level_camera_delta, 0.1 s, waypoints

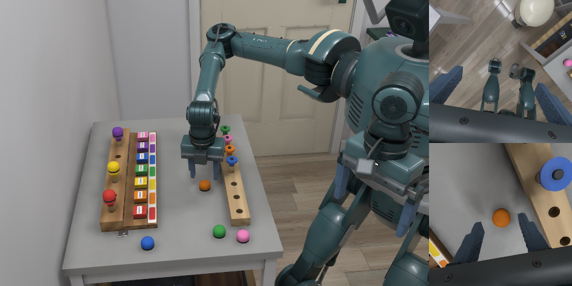R -28 768 1004, 2 99 13, 99 0 -15, 53. L 259 511 572, 0 100 0, -64 0 77, 110. Base. Camera 819, 0 55 83, 100 0 0

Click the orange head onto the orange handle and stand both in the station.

R500525499500500500491 L500500500 B500500500
